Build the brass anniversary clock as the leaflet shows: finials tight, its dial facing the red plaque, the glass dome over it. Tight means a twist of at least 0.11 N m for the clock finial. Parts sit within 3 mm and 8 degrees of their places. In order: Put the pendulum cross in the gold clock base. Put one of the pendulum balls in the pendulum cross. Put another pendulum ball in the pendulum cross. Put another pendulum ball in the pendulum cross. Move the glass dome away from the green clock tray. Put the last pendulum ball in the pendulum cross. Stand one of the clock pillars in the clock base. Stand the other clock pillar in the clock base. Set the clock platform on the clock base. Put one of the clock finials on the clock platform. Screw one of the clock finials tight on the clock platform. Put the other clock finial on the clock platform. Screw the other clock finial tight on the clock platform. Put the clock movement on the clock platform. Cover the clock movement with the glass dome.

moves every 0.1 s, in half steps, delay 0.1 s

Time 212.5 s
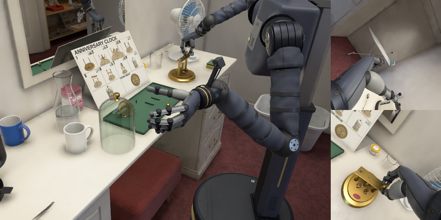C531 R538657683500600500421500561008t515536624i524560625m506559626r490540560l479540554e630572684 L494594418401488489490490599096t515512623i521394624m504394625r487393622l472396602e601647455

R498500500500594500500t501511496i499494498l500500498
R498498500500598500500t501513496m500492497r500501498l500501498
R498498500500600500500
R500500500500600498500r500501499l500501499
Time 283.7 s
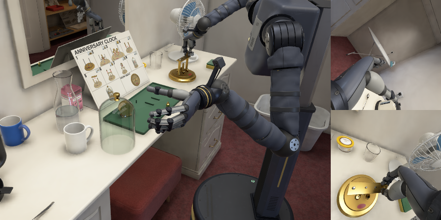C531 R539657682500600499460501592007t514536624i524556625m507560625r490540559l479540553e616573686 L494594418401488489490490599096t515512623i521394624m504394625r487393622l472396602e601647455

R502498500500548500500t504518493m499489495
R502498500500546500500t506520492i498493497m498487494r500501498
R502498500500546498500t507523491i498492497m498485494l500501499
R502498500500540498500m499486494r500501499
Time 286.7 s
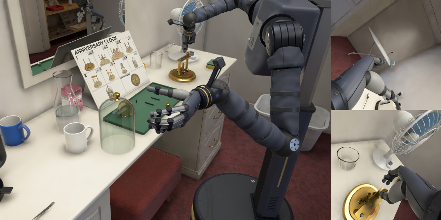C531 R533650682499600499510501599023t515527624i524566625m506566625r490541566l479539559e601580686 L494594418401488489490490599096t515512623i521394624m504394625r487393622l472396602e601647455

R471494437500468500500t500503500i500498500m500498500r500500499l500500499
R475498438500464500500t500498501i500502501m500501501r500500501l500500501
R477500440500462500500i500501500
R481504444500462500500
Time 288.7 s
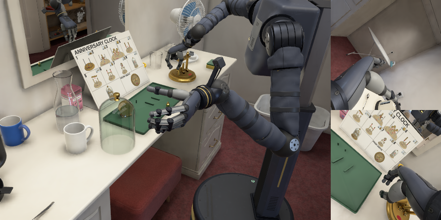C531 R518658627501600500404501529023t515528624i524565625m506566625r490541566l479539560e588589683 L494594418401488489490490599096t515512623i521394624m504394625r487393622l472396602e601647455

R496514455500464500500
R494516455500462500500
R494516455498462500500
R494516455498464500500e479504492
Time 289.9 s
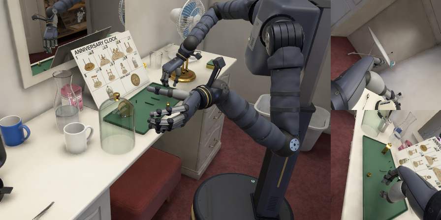C531 R513671594500600501417501445023t515528624i524565625m506566625r490541566l479539560e569595674 L494594418401488489490490599096t515512623i521394624m504394625r487393622l472396602e601647455

R491522445500470500500
R492520449500478500500
R492518455498486500500
R495514467498492500500
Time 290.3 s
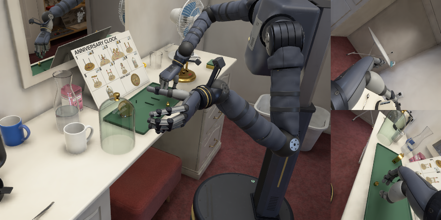C531 R511674584500600501427500432023t515528624i524565625m506566625r490541566l479539560e560598668 L494594418401488489490490599096t515512623i521394624m504394625r487393622l472396602e601647455

R497506484
hold
hold
hold
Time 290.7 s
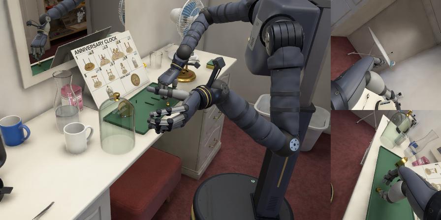C531 R511676581500600500429500430023t515528624i524565625m506566625r490541566l479539560e559599666 L494594418401488489490490599096t515512623i521394624m504394625r487393622l472396602e601647455

hold
hold
R500502500
hold
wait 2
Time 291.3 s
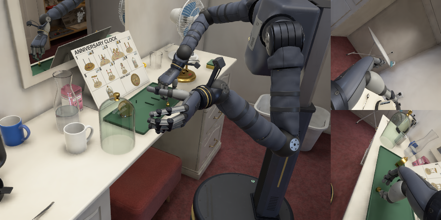C531 R511676581500600500429500430023t515528624i524565625m506566625r490541566l479539560e559599666 L494594418401488489490490599096t515512623i521394624m504394625r487393622l472396602e601647455

R502516500
R502530502
R502536502
R500536500
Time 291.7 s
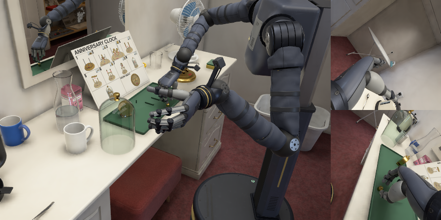C531 R511682581500600500429500430023t515528624i524565625m506566625r490541566l479539560e560602665 L494594418401488489490490599096t515512623i521394624m504394625r487393622l472396602e601647455

R500528500
R500520500
R500510500
R500504500
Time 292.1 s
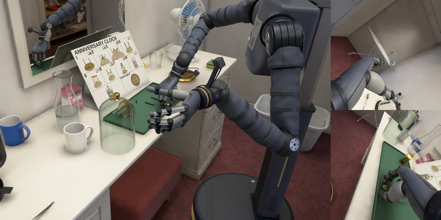C531 R511686581500600500429500430023t515528624i524565625m506566625r490541566l479539560e560605664 L494594418401488489490490599096t515512623i521394624m504394625r487393622l472396602e601647455

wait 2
Rt500504500i500496500m500495500
Rt500505500i500495500
Rm500494500
Rt500505500i500495500m500494500
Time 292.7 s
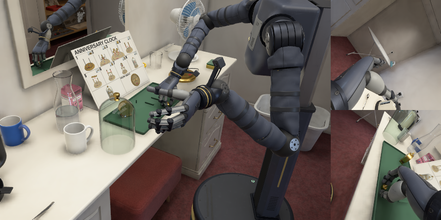C531 R511686581500600500429500430014t515532624i524561625m506561626r490541566l479539560e560605664 L494594418401488489490490599096t515512623i521394624m504394625r487393622l472396602e601647455

Rt500504500i500495500m500495500
Rt500505500i500495500
Rt500502500i500499500m500498499
R500498502t500506498i499498499m500496498r500500499l500500499
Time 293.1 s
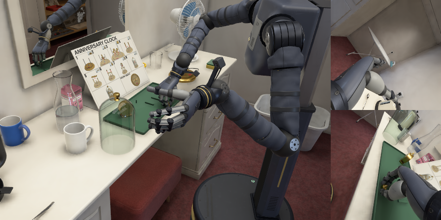C531 R511686581500600500429500430010t515533625i524558626m506558626r490541566l479539560e560605664 L494594418401488489490490599096t515512623i521394624m504394625r487393622l472396602e601647455

R500496502t501511496i499496498m500494497r500500497l500500497
R500488500l501500497
R500482498t500511496i499495498m500493497r500500497
R500478500t500510497r500500497l501501498
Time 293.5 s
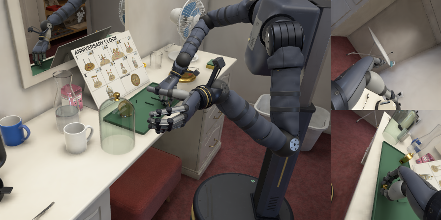C531 R511684581500600500429500430008t516535624i524558625m506558626r490540563l479539557e560604665 L494594418401488489490490599096t515512623i521394624m504394625r487393622l472396602e601647455

R500478500l500500498e494480505
R500484500r500500497l500500498e494486501
R500494500r500500497l500500498
hold
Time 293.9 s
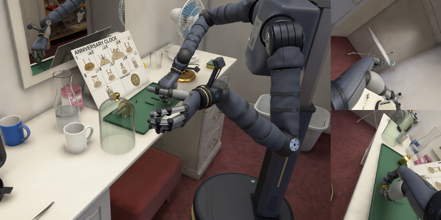C531 R511681581500600500429500430008t516534624i524557625m506557626r491540560l479540554e559601666 L494594418401488489490490599096t515512623i521394624m504394625r487393622l472396602e601647455

Rr499501497l500501498
R502498502
R503490516500502500500
R505482535r500501499l500501499
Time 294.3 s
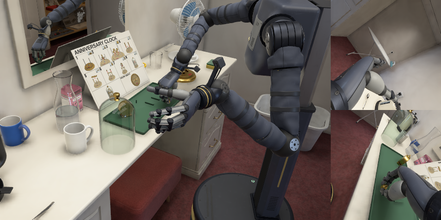C531 R511680581500600500428500430008t516534624i524557625m506557626r490541557l478541552e560601667 L494594418401488489490490599096t515512623i521394624m504394625r487393622l472396602e601647455

R511470555500506500500
R514462569500510502500
R517452580500512502500r500501499l500500499
R519446586500514502500
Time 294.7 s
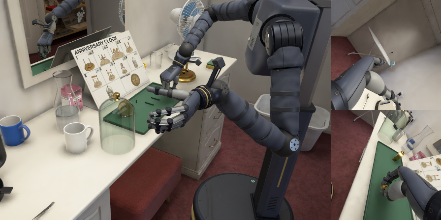C531 R514673594499600500425499434008t516534624i524557625m506557626r490542557l478542552e571593676 L494594418401488489490490599096t515512623i521394624m504394625r487393622l472396602e601647455

R518444590500518502500
R520446592498520500500
R520446594498520502500
R522450594500520502500
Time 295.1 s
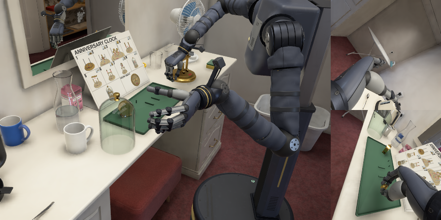C531 R518661614498600499416497445008t516534624i524557625m506557626r490543556l478541551e591583685 L494594418401488489490490599096t515512623i521394624m504394625r487393622l472396602e601647455

R522456596500520502500
R520462600500520502500
R519470604500518502500
R521480604500518502500
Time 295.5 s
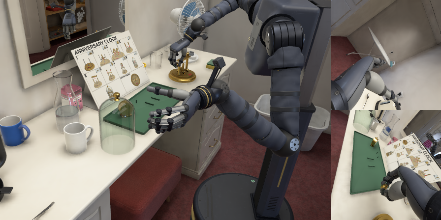C531 R522652635495600499409495458008t516534624i524557625m506557626r490543556l478541551e611575687 L494594418401488489490490599096t515512623i521394624m504394625r487393622l472396602e601647455

R520490600500516502500
R516500592502512500500e551490494
R513504579502508500500e536496497
R511508563500506500500e524498496
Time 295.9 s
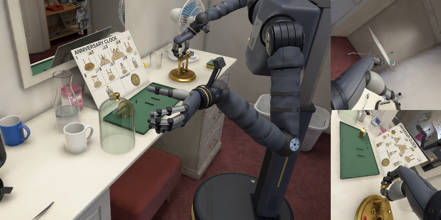C531 R526651656494600500405494468008t516534624i524557625m506557626r490543556l478541551e623572685 L494594418401488489491490599096t515512623i521394624m504394625r487393622l472396602e601647454

R506514543
R504522524
R501514510
hold
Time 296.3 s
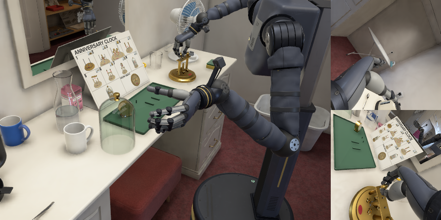C531 R528654664494600500405494470008t516534624i524557625m506557626r490543556l478541551e623572685 L494594418401488489490490599096t515512623i521394624m504394625r487393622l472396602e601647455

hold
hold
R498502498502500500500
R496506498504500500500
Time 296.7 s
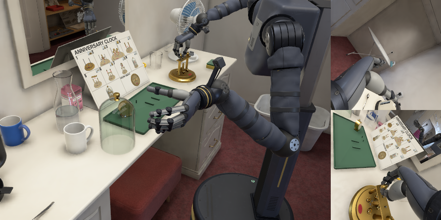C531 R528654664494600501405495470008t516534624i524557625m506557626r490543556l478541551e623572685 L494594418401488489490490599096t515512623i521394624m504394625r487393622l472396602e601647455

R496508496
R498508498
R500508500
R502508500
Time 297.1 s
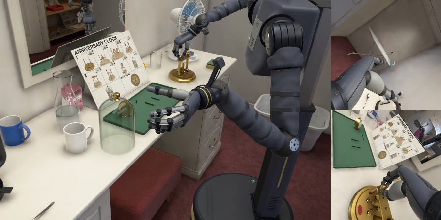C531 R527656664494600502405495470008t516534624i524557625m506557626r490543556l478541551e622573686 L494594418401488489490490599096t515512623i521394624m504394625r487393622l472396602e601647455

R502508500
R502512500
R500500500500500500500
hold
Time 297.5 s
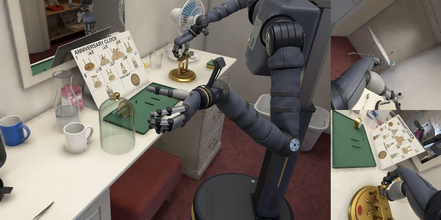C531 R527656664493600502405494470008t515534624i524557625m506557625r490543556l478541551e622573686 L494594418401488489490490599096t515512623i521394624m504394625r487393622l472396602e601647455

hold
hold
hold
hold
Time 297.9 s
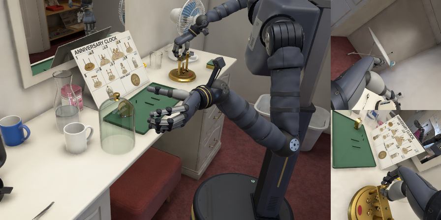C531 R527656664493600502405494470008t515534624i524557625m506557625r490543556l478541551e622573686 L494594418401488489490490599096t515512623i521394624m504394625r487393622l472396602e601647455

R502500502
R502492502
R502486500
hold
hold
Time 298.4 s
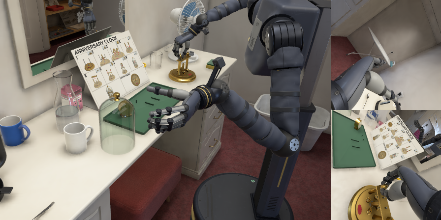C531 R527654664493600502405494470008t515534624i524557625m506557625r490543556l478541551e623572685 L494594418401488489490490599096t515512623i521394624m504394625r487393622l472396602e601647455

R498498500
hold
R500500500
R502504500
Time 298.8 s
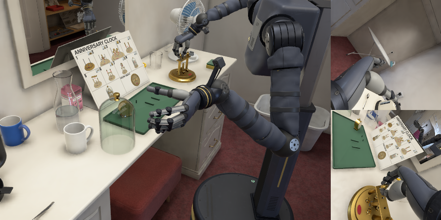C531 R527654664493600502405494470008t515534624i524557625m506557625r490543556l478541551e623572685 L494594418401488489490490599096t515512623i521394624m504394625r487393622l472396602e601647455

R502508500500500502500
R500510500
R500508500500500502500
R500506500
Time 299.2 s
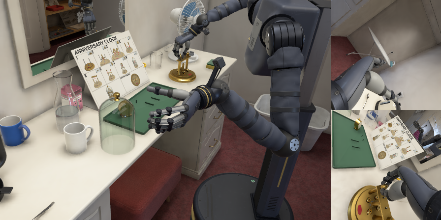C531 R527655664492600502405493470008t515534624i524557625m506557625r490543556l478541551e623572685 L494594418401488489490490599096t515512623i521394624m504394625r487393622l472396602e601647455

R500506500
R500508500
R500508500
hold
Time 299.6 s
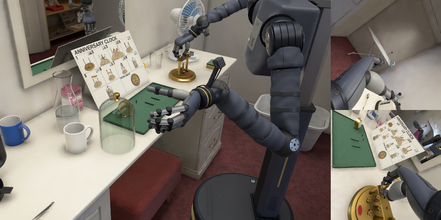C531 R527657664492600502405493470008t515534624i524557625m506557625r490543556l478541551e622572686 L494594418401488489490490599096t515512623i521394624m504394625r487393622l472396602e601647455

hold
R500500500499500490500t501513496
R500500502497504484500t501514496
R500502500497520488500i499495499m499493497
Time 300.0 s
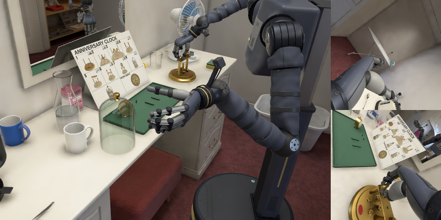C531 R527657664498600501404498471008t515535624i524557625m506557625r490543556l478541551e620573686 L494594418401488489490490599096t515512623i521394624m504394625r487393622l472396602e601647455

R502500500499540494500
R502500498500550498500
R502502498500552500500i499494498
R502502498500558500500
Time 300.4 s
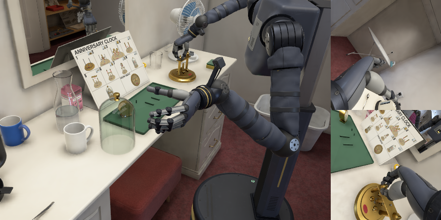C531 R528657664501600500400501504007t515535624i524558626m505557625r490543556l478541551e620573686 L494594418401488489490490599096t515512623i521394624m504394625r487393622l472396602e601647455

R500502498500568500500
R500500498500574500500
R500500498500586500500
R500502498500602500500
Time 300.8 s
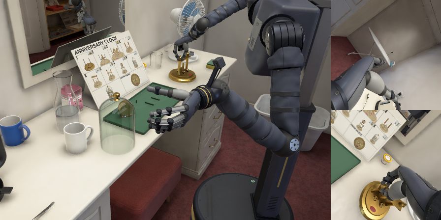C531 R528657664500600500412501548007t515535624i524557625m505557625r490543556l478541551e613575687 L494594418401488489490490599096t515512623i521394624m504394625r487393622l472396602e601647455

R500500498500608500500
R498500498500610498500e388520491
R498502498500610498500
R498500498502610498500
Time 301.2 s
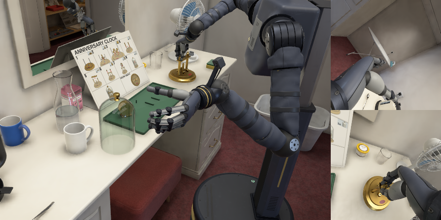C531 R527657664499600499474501596007t515535624i524557625m505557625r490543556l478541551e591580685 L494594418401488489490490599096t515512623i521394624m504394625r487393622l472396602e601647455

R500500500500610498500
R498500500500606498500t501511496i499495498m500495497e430512476
R498500498500572498500t500505498i499498499m500498499
R500500498500530498500t500499500i500501500m500501500
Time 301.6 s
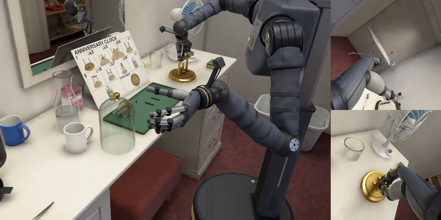C531 R527657664499600500548500587007t515535624i524557625m505557625r490543556l478541551e578583681 L494594418401488489490490599096t515512623i521394624m504394625r487393622l472396602e601647455

Rt500498500i500502500m500501500
Rt500497500i500503500m500503500
Rt500496500i500504500m500504500
Rt500494500i500508500m500508500r500500503l500499503
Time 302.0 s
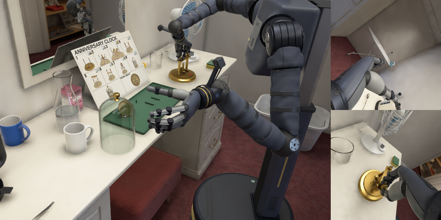C531 R527657664500600500554500584013t515532624i524560625m505560625r490543556l478541551e577583681 L494594418401488489490490599096t515512623i521394624m504394625r487393622l472396602e601647455

Ri499507500r500499504
Ri499504500m501504500r500498507l501498506
hold
R500500500500498500500i500499500r500500504l500500503
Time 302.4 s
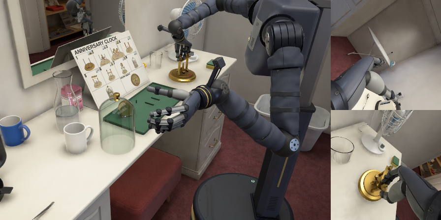C531 R527657664500600500554500584025t515527624i524567625m506566625r490541561l478540555e577583681 L494594418401488489490490599096t515512623i521394624m504394625r487393622l472396602e601647455

R500500500500468500500r500500502l500500502
R500500500500428500500r500500502
R502498500500406500500
R504498500500402500500r500500502l501500501
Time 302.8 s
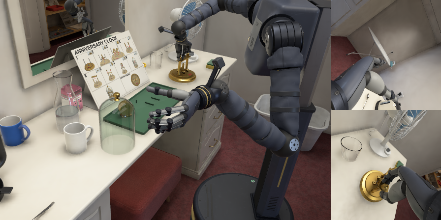C531 R527657664500600500512500599024t515527624i524566625m506566625r490541565l478539558e584582683 L494594418401488489490490599096t515512623i521394624m504394625r487393622l472396602e601647455

R502500500500402500500
R502500500500402502500
R502500500498402502500l500500501
R502500500498402500500
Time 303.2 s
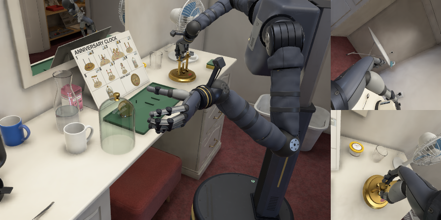C531 R527657664501600500451500587024t515527624i524566625m506566625r490541566l479539559e603578687 L494594418401488489490490599096t515512623i521394624m504394625r487393622l472396602e601647455

R502500502500402500500
R502498502500402502500
R502500502498414502500
R500500502498430502500
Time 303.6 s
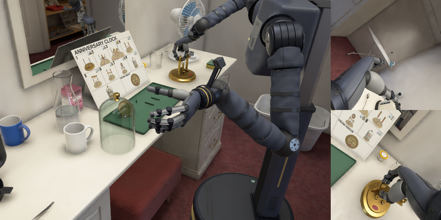C531 R528657664501600501403501526024t515527624i524566625m506566625r490541566l479539560e618574686 L494594418401488489490490599096t515512623i521394624m504394625r487393622l472396602e601647455

R500500502498438502500
R498498504498454502500e504486498 Le500500500
R498498504500480502500
hold
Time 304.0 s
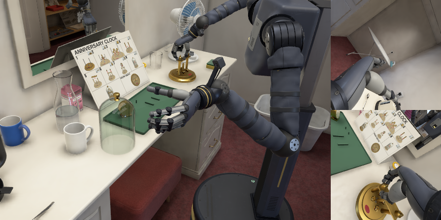C531 R528657664500600500400500494024t515527624i524566625m506566625r490541566l479539560e620571686 L494594418401488489490490599096t515512623i521394624m504394625r487393622l472396602e601647455

hold
Rt500505500i500495500m500495500
hold
Rt500505500i500495500m500494500
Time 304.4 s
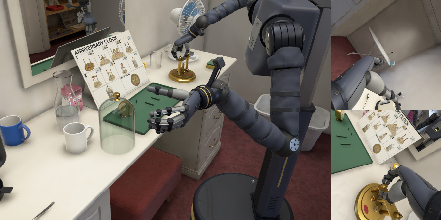C531 R528657664500600500400500493018t515530624i524563625m506563626r490541566l479539560e620571686 L494594418401488489490490599096t515512623i521394624m504394625r487393622l472396602e601647455

Rt500504500i500495500m500494500
Rt500504500i500495500m500494500
Rt500504500i500496500m500499500
Rt500502499i500498499m500498498
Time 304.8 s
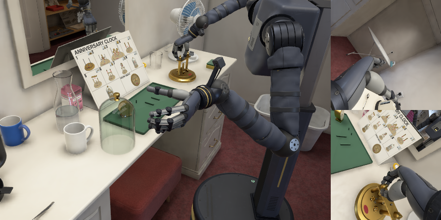C531 R528657664500600500400500493011t515533625i524559626m506559626r490541566l479539560e620571686 L494594418401488489490490599096t515512623i521394624m504394625r487393622l472396602e601647455

Rt501506498i499496499m500496498r500500498l500500499
Rt501511496i499494498m499493497r500500497l501500497
Rt502512496i498493498m499492497
R502500498500512500500t502512496i498493497r500500497
R502500498500534500500r500500497l500500497
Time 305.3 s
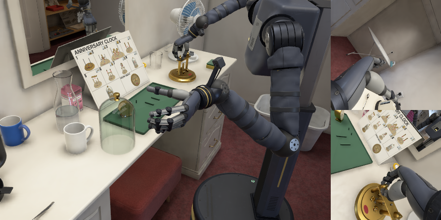C531 R528657664500600500400500494008t515535624i524558626m506558625r490541564l479539557e620571686 L494594418401488489490490599096t515512623i521394624m504394625r487393622l472396602e601647455

R500500498500552498500
R500498498500562500500t501511497r500500497
R500498498500578500500r500500497l500501498
R500498498500592500500
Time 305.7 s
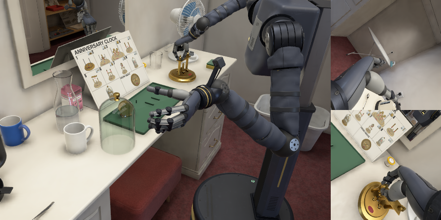C531 R528657664501600500406501534008t515535624i524558625m506558625r490541560l479539555e615574687 L494594418401488489490490599096t515512623i521394624m504394625r487393622l472396602e601647455

R500498498500598500500r500501497l500501498
R498500500502598500500
R498500500502600498500
R500498498500600498500t500512496r499501499l500501499e407530486
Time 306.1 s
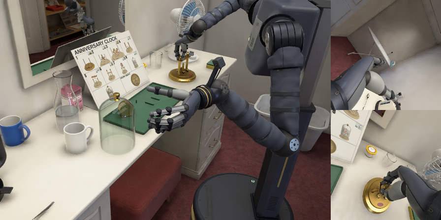C531 R527657664500600500451500587008t515535624i523558625m506557625r490541557l478541552e599581686 L494594418401488489490490599096t515512623i521394624m504394625r487393622l472396602e601647455

R500500500500600498500
R500500500500600498500
R500498498502600498500
R500498498502590498500t500508498i499496499m500496499r500501499
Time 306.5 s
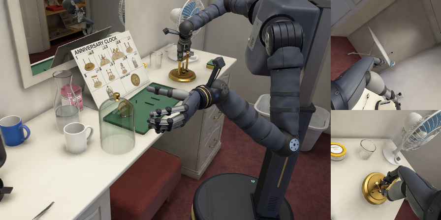C531 R527657664500600499524501597008t515535624i523558625m506557625r490542557l478542551e583587682 L494594418401488489490490599096t515512623i521394624m504394625r487393622l472396602e601647455

R500498498500552498500t500502500i500499500m500499500r500501500
Rt500499500i500501500m500501500r500499500
R500500500500502500500t500497500i500502500m500502500r500499500
R500500500t500496499i500503499m500503499
